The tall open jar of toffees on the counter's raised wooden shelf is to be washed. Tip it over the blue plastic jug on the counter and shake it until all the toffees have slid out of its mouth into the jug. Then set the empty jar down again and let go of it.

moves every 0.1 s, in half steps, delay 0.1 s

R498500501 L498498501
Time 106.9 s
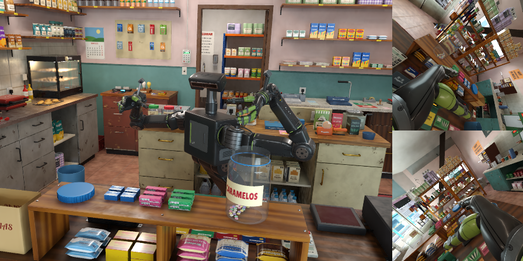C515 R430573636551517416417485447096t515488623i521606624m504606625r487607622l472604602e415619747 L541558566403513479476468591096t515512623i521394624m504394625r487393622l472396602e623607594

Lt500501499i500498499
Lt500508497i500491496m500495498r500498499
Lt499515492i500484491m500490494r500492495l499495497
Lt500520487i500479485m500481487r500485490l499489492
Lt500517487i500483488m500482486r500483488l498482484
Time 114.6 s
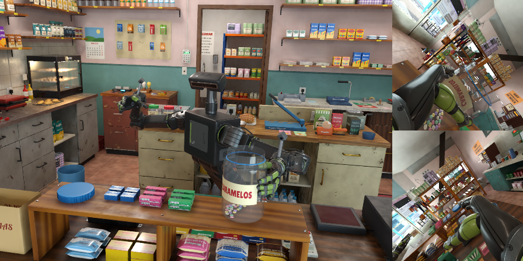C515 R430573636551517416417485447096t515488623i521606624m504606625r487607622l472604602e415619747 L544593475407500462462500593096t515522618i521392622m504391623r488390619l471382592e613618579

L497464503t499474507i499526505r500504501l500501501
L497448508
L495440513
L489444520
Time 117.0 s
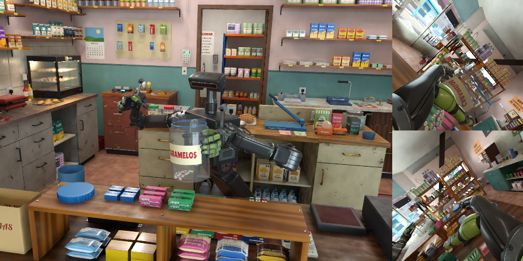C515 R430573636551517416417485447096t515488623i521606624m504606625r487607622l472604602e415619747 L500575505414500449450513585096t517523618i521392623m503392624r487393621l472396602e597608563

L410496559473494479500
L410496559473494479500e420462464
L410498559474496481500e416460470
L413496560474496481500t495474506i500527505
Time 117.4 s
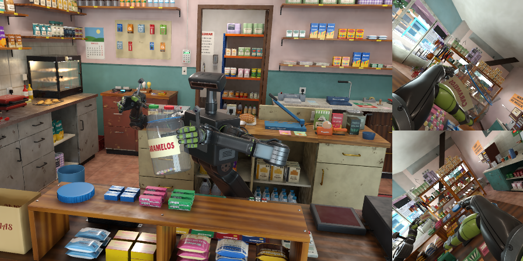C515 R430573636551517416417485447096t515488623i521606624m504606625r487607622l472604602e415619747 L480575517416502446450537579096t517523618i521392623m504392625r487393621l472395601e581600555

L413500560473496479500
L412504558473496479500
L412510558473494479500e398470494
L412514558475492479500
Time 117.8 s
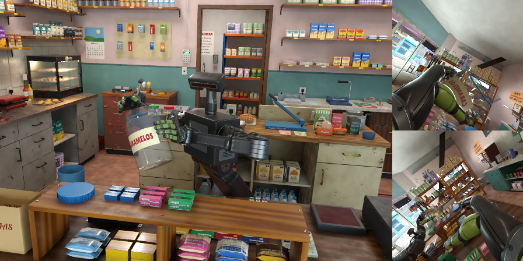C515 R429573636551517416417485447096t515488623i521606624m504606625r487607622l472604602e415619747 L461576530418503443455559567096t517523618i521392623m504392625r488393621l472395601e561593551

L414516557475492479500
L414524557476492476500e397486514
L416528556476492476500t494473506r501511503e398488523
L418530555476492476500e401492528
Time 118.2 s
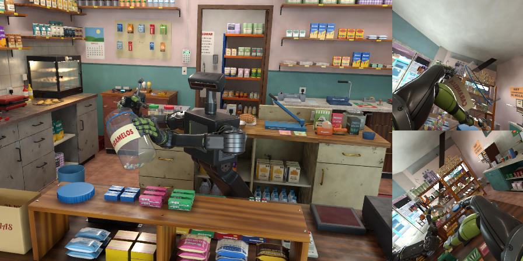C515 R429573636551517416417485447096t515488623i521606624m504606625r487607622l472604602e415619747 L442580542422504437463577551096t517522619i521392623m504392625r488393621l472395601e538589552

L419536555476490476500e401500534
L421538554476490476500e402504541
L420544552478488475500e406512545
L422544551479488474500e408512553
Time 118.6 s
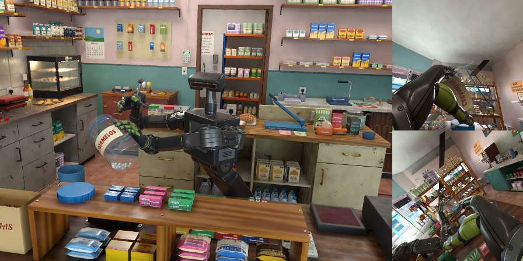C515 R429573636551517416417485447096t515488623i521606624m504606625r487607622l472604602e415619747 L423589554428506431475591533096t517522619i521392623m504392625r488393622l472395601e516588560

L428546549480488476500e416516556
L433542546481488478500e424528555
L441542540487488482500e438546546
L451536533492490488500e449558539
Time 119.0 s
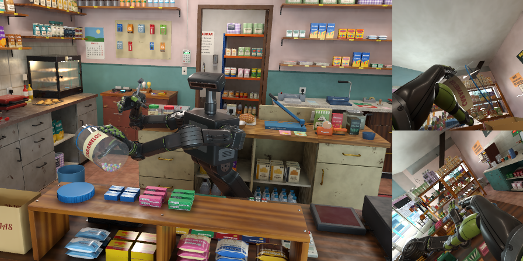C515 R429573636551517416417485447096t515488623i521606624m504606625r487607622l472604602e415619747 L407599564436506423490598517096t517522619i521392623m504392625r488393622l472395601e498592572

L461530525494492492500e460554534
L472522520496494495500e471540529
L487510510e482518519
L499502503e493508508
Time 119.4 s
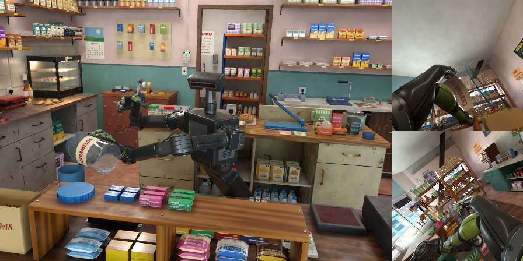C515 R429573636551517416417485447096t515488623i521606624m504606625r487607622l472604602e415619747 L397606570443507418495599511096t517522619i521392623m504392625r488393622l472395601e489603579

L504498500500500500500e497500503
Le500500500
hold
hold
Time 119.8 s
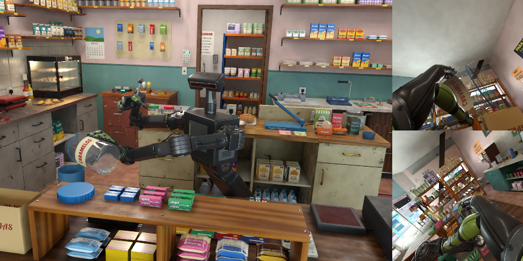C515 R429573636551517416417485447096t515488623i521606624m504606625r487607622l472604602e415618747 L397607571443507418495599511096t517522619i521392623m504392625r488393622l472395601e489603580

hold
hold
L506494499
L508494498
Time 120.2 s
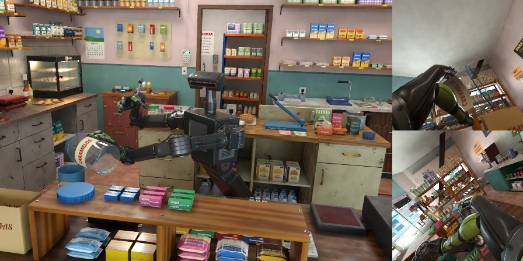C515 R429573636551517416417485447096t515488623i521606624m504606625r487607622l472604602e415618747 L397607571443507418495599512096t517522619i521392623m504392625r488393622l472395601e489604580

L507496497
Li500528505r500511503
hold
hold
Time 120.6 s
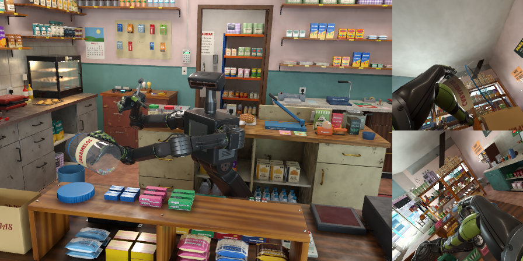C515 R429573636551517416417485447096t515488623i521606624m504606625r487607622l472604602e415618747 L397607570443507418495599512096t517522619i522392623m505392625r488392622l472395601e489603579

L498500505495500494500
L491504509491498484500e494504507
L485510511486498480500e497514503
L483514512485498476500
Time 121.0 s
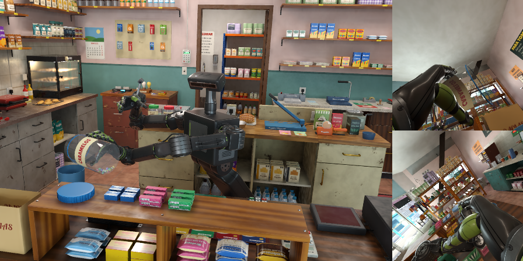C515 R429573636551517416417485447096t515488623i521606624m504606625r487607622l472604602e415619747 L396608572444507417503600507096t517522619i522392623m505392625r488392622l472395601e489604580

L481514511484496474500
L482518513484498474500
L483508512485500476500
L487498510486500480500
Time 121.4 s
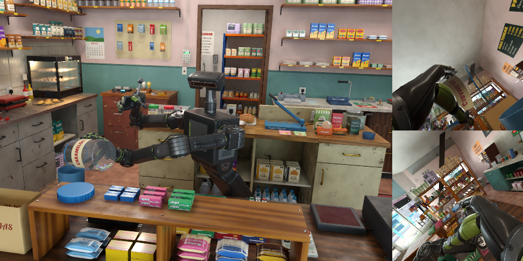C515 R429573636551517416417485447096t515488623i521606624m504606625r487607622l472604602e415618747 L391612574447507415521598495096t517522619i522392623m505392625r488393622l472395601e487605582

L491492509490500483500
L492494506492500486500
L494494505492500488500
L495494504492500488500
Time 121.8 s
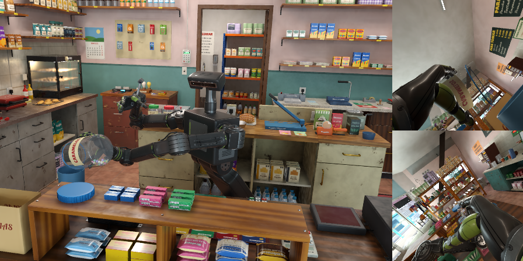C515 R429573636551517416417485447096t515488623i521606624m504606625r487607622l472604602e415618747 L388612576448507415533594488096t517522619i522392623m505392625r488393622l472395601e487603583

L496492506493500490500
L495492504493500490500i500529505m501517502
L495494504495502489500e498486505
L497494503495502489500
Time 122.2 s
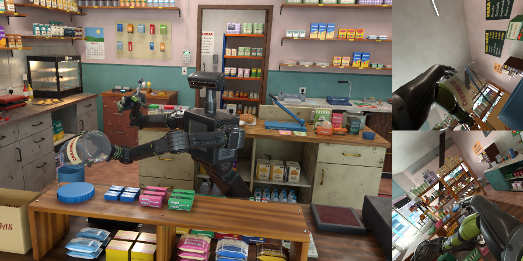C515 R429573636551517416417485447096t515488623i521606624m504606625r487607622l472604602e415618747 L386611577449507414540590483096t517522619i522392623m505392625r488393622l472395601e487601583

L496494506492500488500
L495492504493500490500e498502501
L494494507493500490500e500504500
L495494504493500490500t499457506i498528506m499518501r499507501e500502500
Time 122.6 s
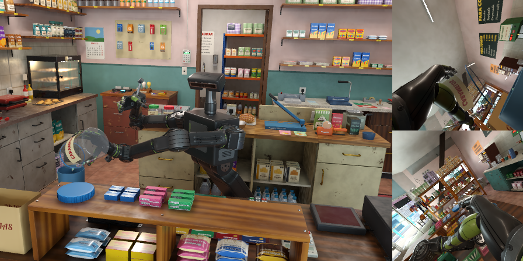C515 R429573636551517416417485447096t515488623i521606624m504606625r487607622l472604602e415619747 L384610578449507414547586479096t517522619i522392623m505392625r488392622l472395601e487599584

L494492505492500488500t499456505
L494492505492500486500
L492492510491502484500t497457504
L490494511488502483500
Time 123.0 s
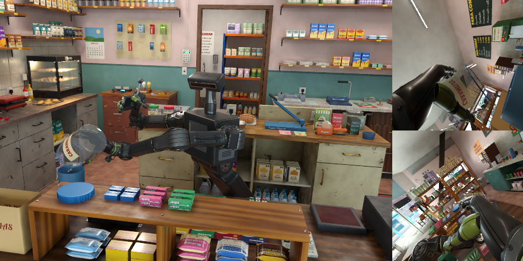C515 R429573636551517416417485447096t515488623i521606624m504606625r487607622l472604602e415619747 L382610580450507414555579474096t521519620i520388621m503390624r487391621l472395601e487598584

L485494511486500478500
L482494513484500474500
L481494515483500473500r501507502
L481498515483500473500
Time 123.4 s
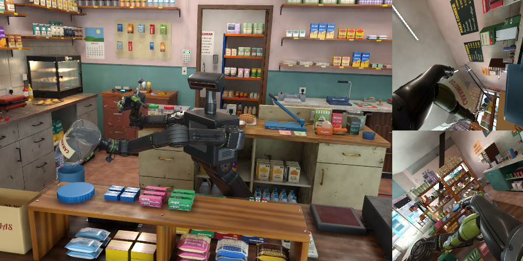C515 R429573636551517416417485447096t515488623i521606624m504606625r487607622l472604602e415619747 L378609582451505413568565466096t522519620i520387621m503389624r487391621l472395601e486595586

L481498515483502473500e492502510
L480498514483502473500e493510508
L480502514483500473500e491510513
L481502515483500473500e488510517
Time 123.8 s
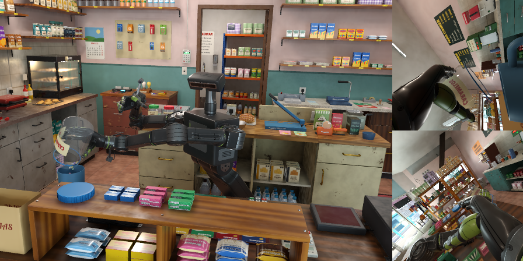C515 R429573636551517416417485447096t515488623i521606624m504606625r487607622l472604602e415619747 L373609585452504412580544459096t522519621i520387621m503389624r487391621l472395601e484594588

L483504515484502474500e489512514
L483504512487502477500e489516514
L475500518492500488500e484528527
L473496519e480534533
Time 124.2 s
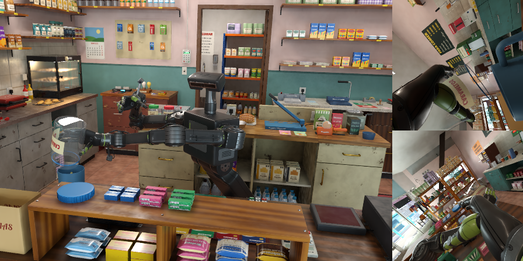C515 R429573636551517416417485447096t515488623i521606624m504606625r487607622l472604602e415619747 L368611589453503412586525455096t522519621i520387621m503389624r487391621l472395601e482596591

L503484501e502522495
L532470483500502500500e520510458
L514488492e506528484
Re501502502 L483510510t494459504r500508502e481548531
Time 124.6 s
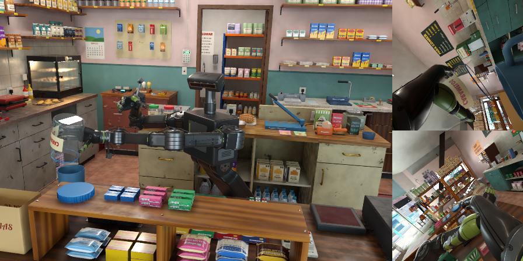C515 R429573636551517416417485447096t515488623i521606624m504606625r487607622l472604602e415619747 L368608588453504412586524455096t522519621i520387621m503389624r487391621l472395601e482601590

L496504506e490538511
Re501500502 L525480488
L511490495
L483506512
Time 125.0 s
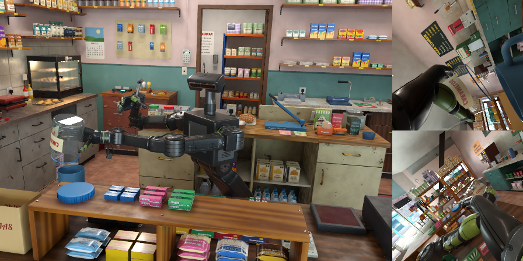C515 R429573637551517416417485447096t515488623i521606624m504606625r487607622l472604602e415619746 L368608588453504412586524455096t521519620i520387621m503389624r487391621l472395601e482607589

L498506505
L527480487
L521486488
L495506504
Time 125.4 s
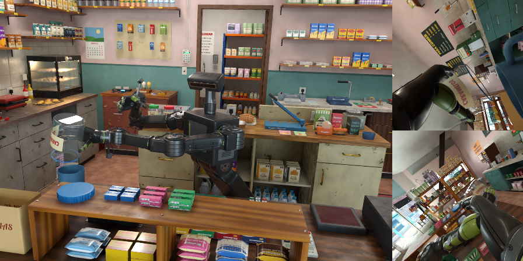C515 R429573637551517416417485447096t515488623i521606624m504606625r487607622l472604602e415619747 L369608588453503412586524455096t521519620i520387621m503389624r487391621l472395601e483606589

L487510510
L494502507
hold
Lt493459504
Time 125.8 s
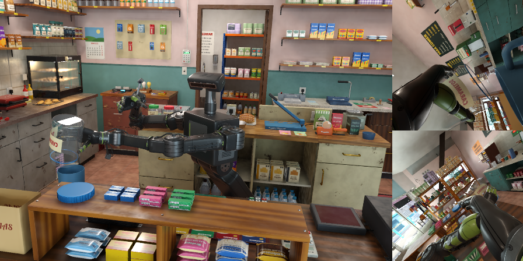C515 R429573637551517416417485447096t515488623i521606624m504606625r487607622l472604602e415619747 L366610590453504412586524455096t521519620i520387621m503389624r487391621l472395601e481607592

hold
hold
L504496498
L504496498
hold
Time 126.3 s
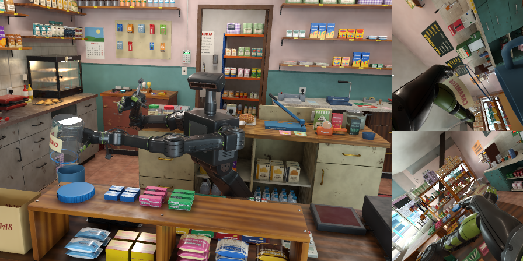C515 R429573636551517416417485447096t515488623i521606624m504606625r487607622l472604602e415619747 L366609589453504412586524455096t521519620i520387621m503389624r487391621l472395601e481607592

hold
L520476491499498503500
L537456479502496504500
L553442467507494510500
L566438461509492516500
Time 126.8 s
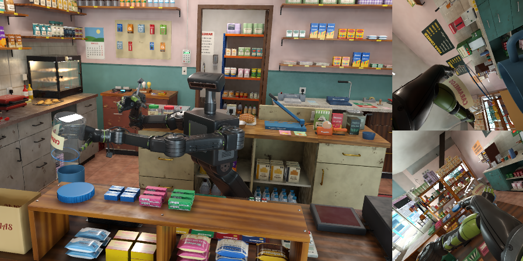C515 R429573636551517416417485447096t515488623i521606624m504606625r487607622l472604602e415619747 L370605587454503411586525456096t521519620i520387621m503389624r487391621l472395601e484606588

L572440456513496523500
L574446455516500530500e553498438
L570456457519504531500
L566462461520508530500
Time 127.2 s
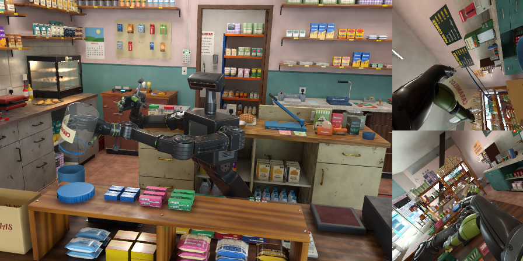C515 R429573636551517416417485447096t515488623i521606624m504606625r487607622l472604602e415619747 L384593578455505411582543461096t521519620i520387621m503389624r487391621l472395601e493604575

L562470463522512529500
L562470463522512529500
L561474461525512526500e559522460
L563476460526514523500e558518464
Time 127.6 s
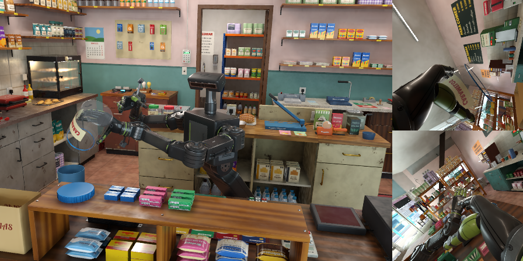C515 R429573636551517416417485447096t515488623i521606624m504606625r487607622l472604602e415619747 L397587570447509416567566465096t521519620i520387621m503389624r487391621l472395601e506609564

L564478462526512523500e560520468
L564480462528512522500e558520473
Re497506495 L565482459530512522500e561518474
L567482458529510520500e562518478
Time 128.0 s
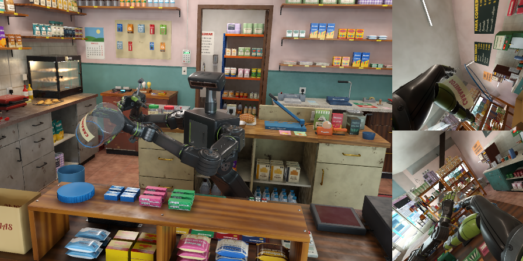C515 R429573636551517416417485447096t515488623i521606624m504606625r487607622l472604602e416618748 L410583562437516424551582475096t521519620i520387621m503389624r487391621l472395601e519613556

L566484461529508520500e562516481
L566478461530508522500
L567488458531508519500
L567484458531508519500
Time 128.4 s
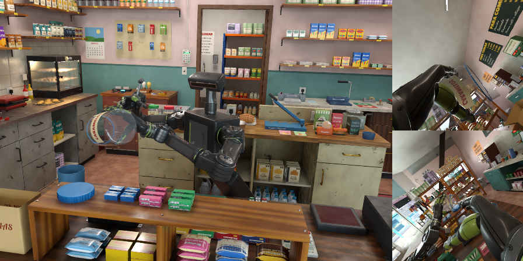C515 R429573636551517416417485447096t515488623i521606624m504606625r487607622l472604602e415619747 L423580553429522434536593492096t521519620i520387621m503389624r487391621l472395601e533616552

L567486458533506518500
L567488458533506518500e566500494
L568488460530506517500
L569488459532504516500
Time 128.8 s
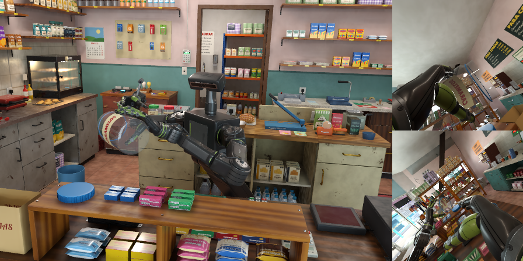C515 R429573636551517416417485447096t515488623i521606624m504606625r487607622l472604602e415619747 L437578544422527444523596514096t521519620i520387621m503389624r487391621l472395601e547618550

L569490458533504518500
L569492458533504518500
L569492458532504516500e569486510
L569492459532502516500e572480513
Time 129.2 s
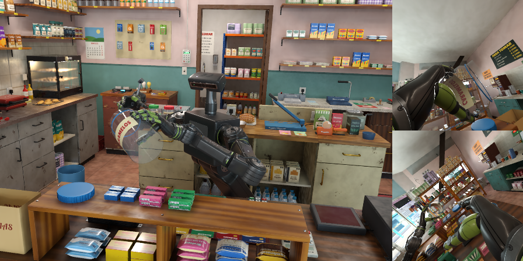C515 R429573636551517416417485447096t515488623i521606624m504606625r487607622l472604602e415619747 L452576534416529453511592538096t520519620i520387621m503389624r487391621l472395601e563618550

L569494459533502518500
L567496458533502518500
L567494458533502515500
L569494458533502515500
